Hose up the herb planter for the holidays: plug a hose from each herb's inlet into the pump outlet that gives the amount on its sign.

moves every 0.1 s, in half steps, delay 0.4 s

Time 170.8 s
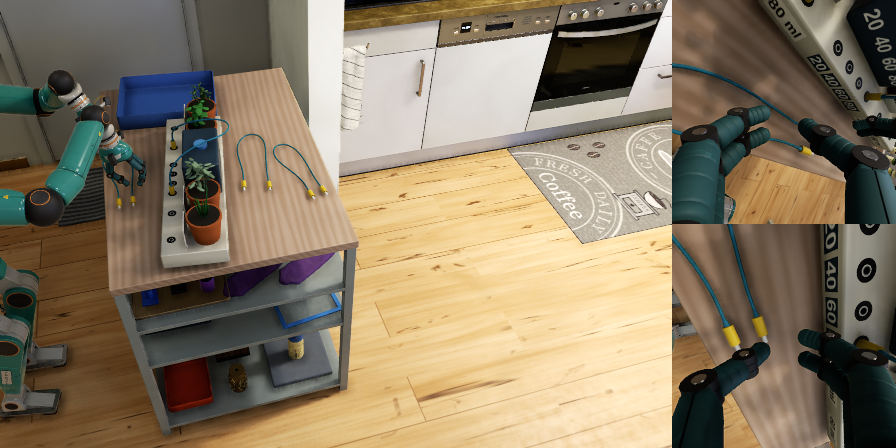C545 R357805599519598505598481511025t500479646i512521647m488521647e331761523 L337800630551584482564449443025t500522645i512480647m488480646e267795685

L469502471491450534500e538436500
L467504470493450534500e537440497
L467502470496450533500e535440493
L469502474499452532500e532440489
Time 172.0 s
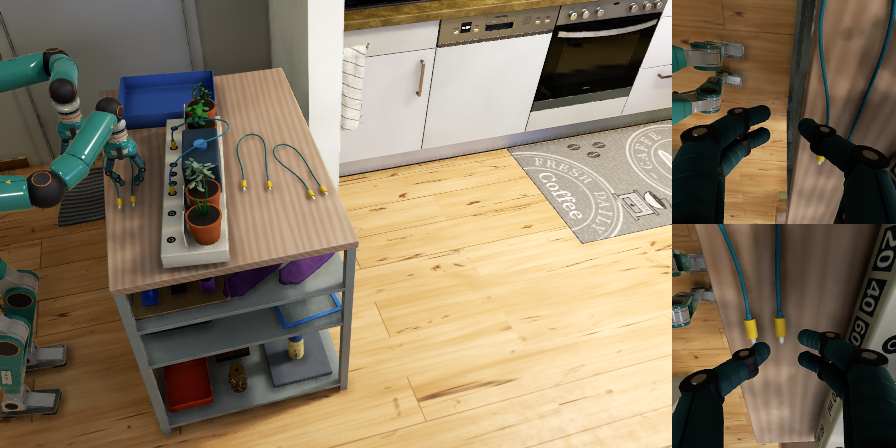C545 R354807601504600494596498528025t500479646i512521647m488521647e329759533 L317803615500600493595502530025t500522645i512480647m488480646e287761685

R495564497t500502500i500498500m500498500
R498562496t500505498i500496499m500496499
R498550499t500510497i500492498m500492498
R501534498t500499501i500500501m500500501
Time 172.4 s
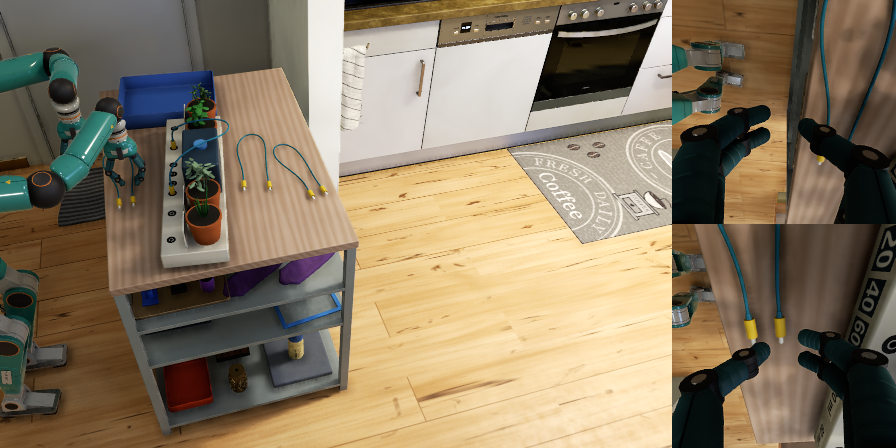C545 R353808601504600494596498528025t500479646i512521647m488521647e329759533 L317802615500600493595502530025t500522645i512480647m488480646e287761685

R501522498i500502501m500502501
R501512498m500504501
hold
Rt500498500
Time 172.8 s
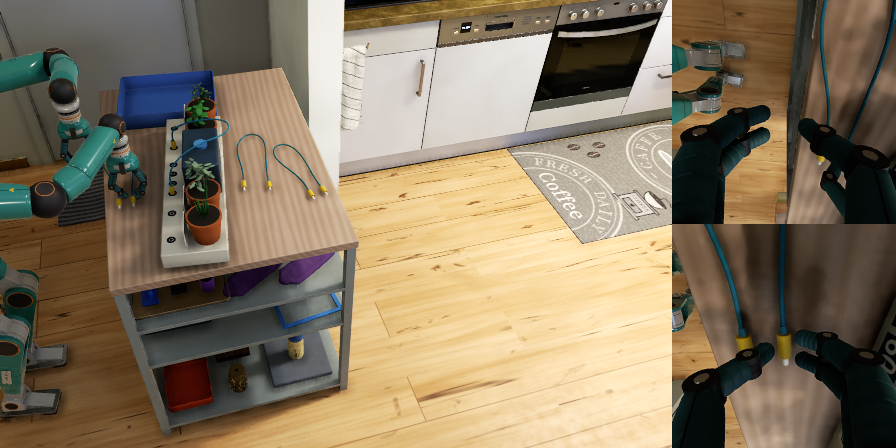C545 R353821600504600494596498528015t500485644i512516646m488516646e328766532 L317803615500600493595502530025t500522645i512480647m488480646e287761685

Rt500497500i500503500
Ri500503501
Rt500502501i500498501m500496500
R499504502t500503501
Rt500504500i500496500m500495500
R497506501t500505500i500495500m500495500
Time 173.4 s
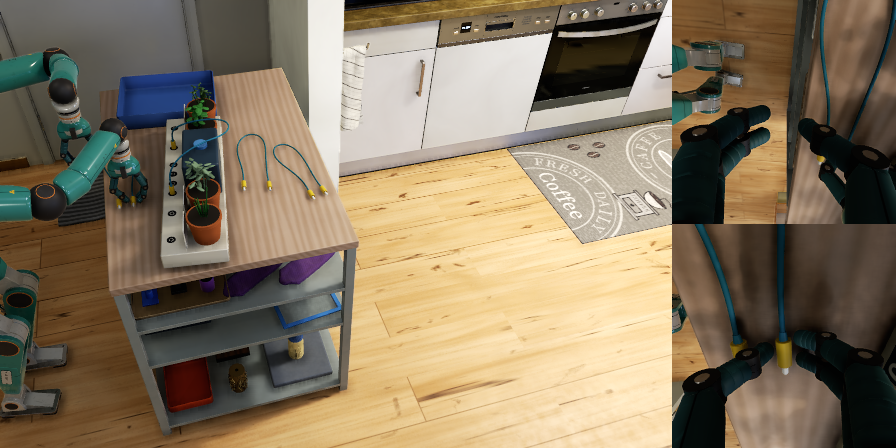C545 R353823600504600494596498528019t500481645i512517646m488519646e327768532 L317803615500600493595502530025t500522645i512480647m488480646e287761685

Rt500505500i500495500m500495500
Rt500502500m500498500
R500506500500502500500i500499500
Rt500513494i500491496m500490496
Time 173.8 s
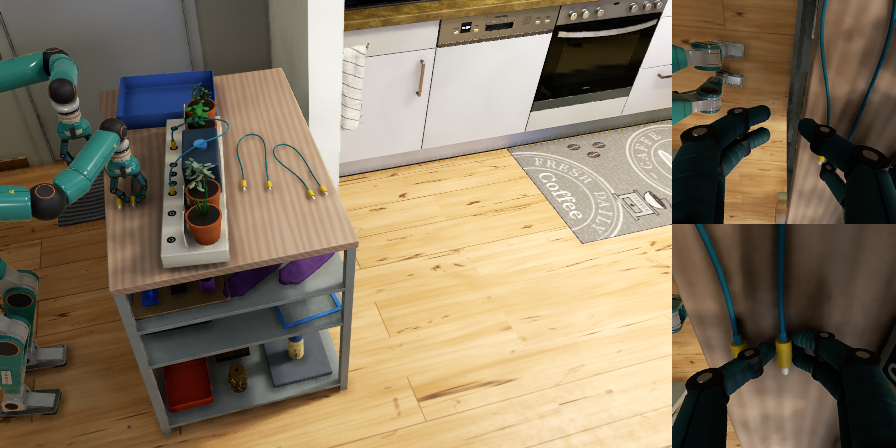C545 R353823600504600494596498528014t500484645i512515646m488514646e327768532 L317803615500600493595502530025t500522645i512480647m488480646e287761685

Rt500525487i500482492m500481491
Rt500532480i500476487m500474486
Rt500530482i500476488m500475487
R500494500e501488498
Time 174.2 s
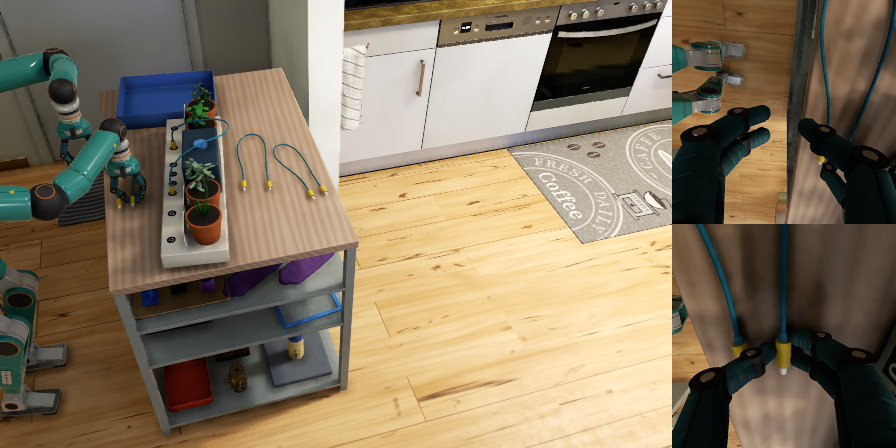C545 R352823600504600494596498527011t500485646i512513647m488513647e327768532 L317803615500600493595502530025t500522645i512480647m488480646e287761685

R501480494502500501500 L504500498
R515466472510500504500t500526484i500478489m500477488 L518504490
R528464444518500509500t500521489i500483493m500481492 L534508479
R542462418525500513500i500482492m500481491 L555508464
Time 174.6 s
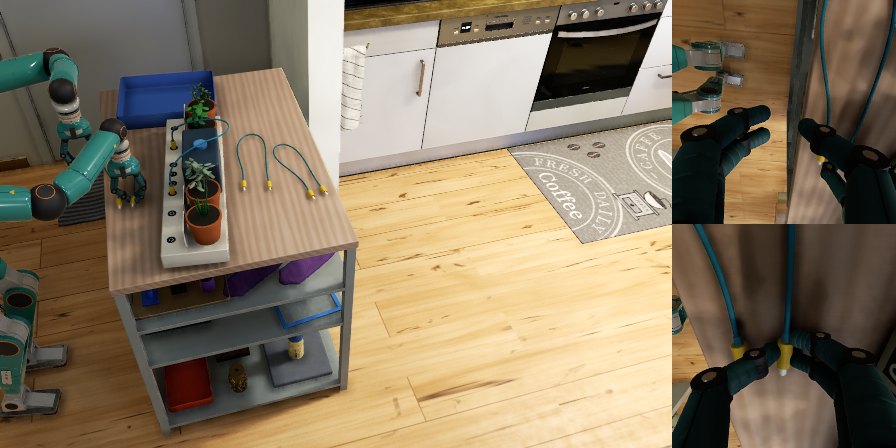C545 R352823600504600494596498527006t500489644i512512646m488512646e328767532 L317803615500600493595502530025t500522645i512480647m488480646e287761685

R546462406528498515500 L573510454
R540466421525498513500t500524486i500479490m500478489 L581512449
R526474446518498509500t500520490i500483493m500482492 L577514451498500499500
R513486475 L563510464
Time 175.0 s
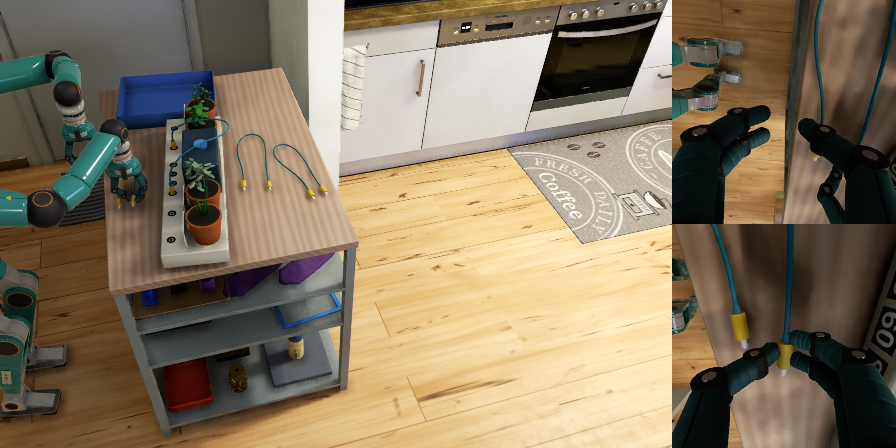C545 R356817593500600503596499527006t500489644i512512646m488512646e330766523 L322803612500600493595502530025t500522645i512480647m488480646e290761683

R505496491 L545506474
L523504486
hold
R499500502
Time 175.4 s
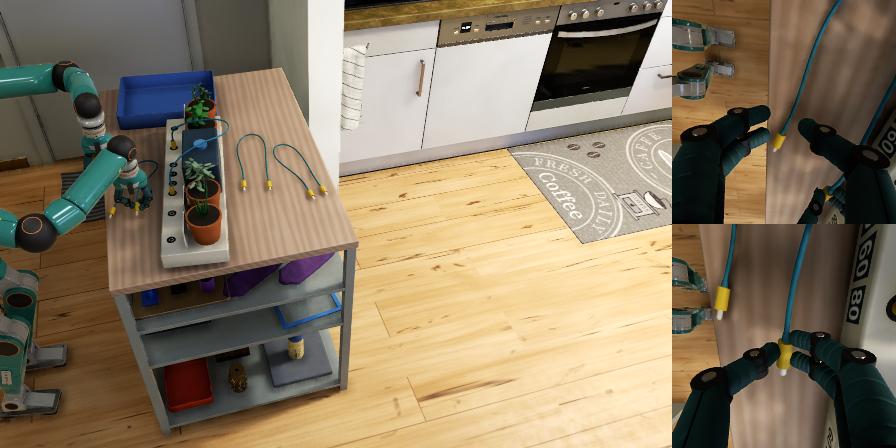C545 R364810578492598519596502528007t500489644i512512646m488512646e331767503 L340806600499600493595503530025t500522645i512480647m488480646e301763667

hold
L498500499500502500500
R506496501 L498502487500512500500
R511492505 L497502475500524500500
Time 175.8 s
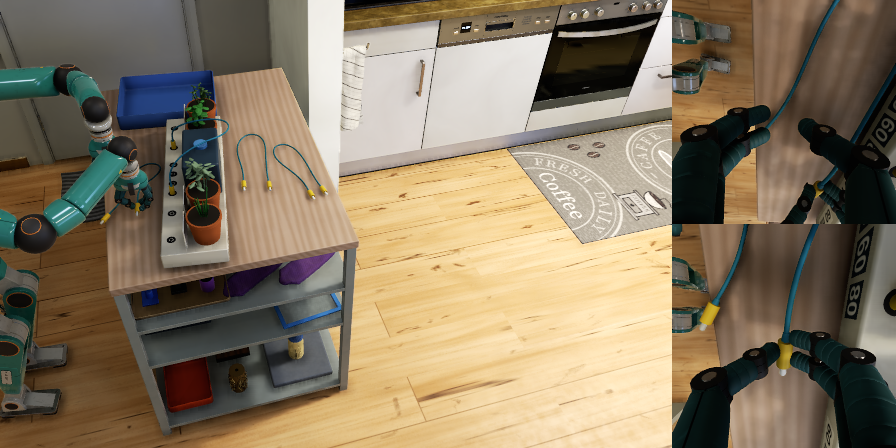C545 R364810578492598519596502528007t500488644i512512646m488512646e331767503 L343807598500600492595502530025t500522645i512480647m488480646e303763665

R519488507 L495504459502536501500
R525486509 L494506449502546501500
R530482509 L493506444500552500500
R527482510 L493506446500552500500
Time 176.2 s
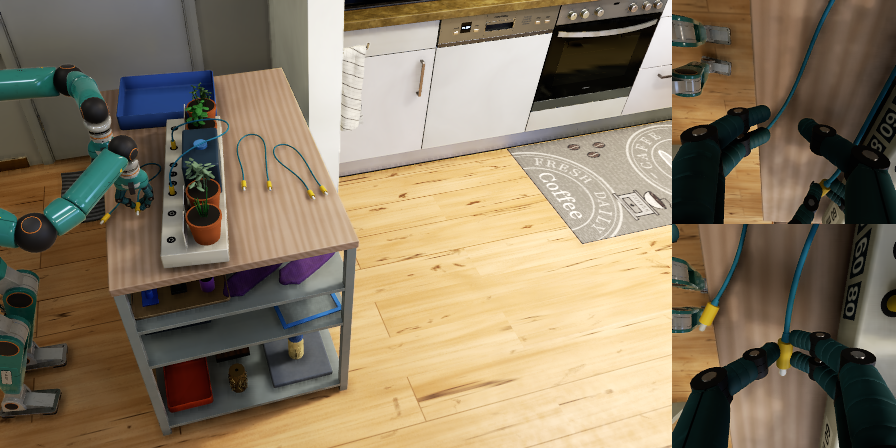C545 R365809578492598519596502528007t500488644i512512646m488512646e331766504 L343807597500600492597502524025t500522645i512480647m488480646e303763664

R522486506 L493506458500540500500
R514492504 L495504471500528500500
R506496501 L498502485
R502498501 L500500496500504500500
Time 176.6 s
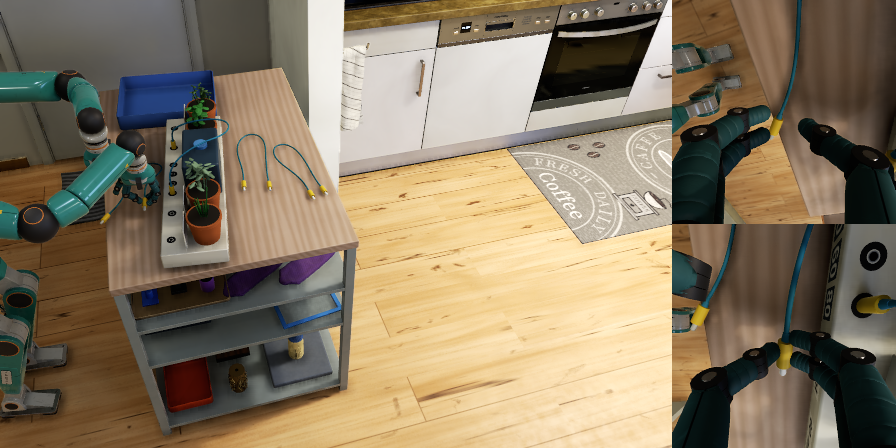C545 R370806580492598518596503528007t500488644i512512646m488512646e332763508 L341808586497600493599502490025t500522645i512480647m488480646e307763656

hold
hold
L494530494500506500500
L490560486500512500500t500495499i500504499m500503499
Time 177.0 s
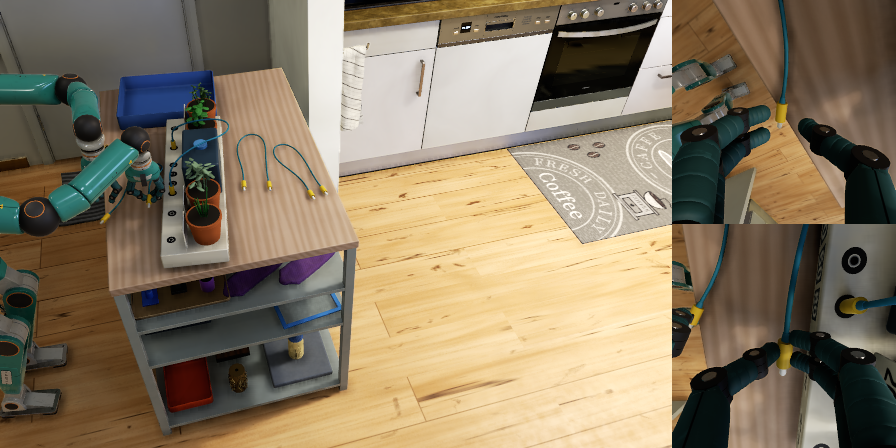C545 R373805581492598518596503528007t500488644i512512646m488512646e332761512 L340809580496600494596502473025t500522645i512480647m488480646e309762650

L491570488500510500500t500498500i500502500m500502500
L497556493498506499500t500494498i500506498m500505499
L498538496t500501500i500499500m500499500
L498520499500500500500t500501501m500499501
L500508500i500498501
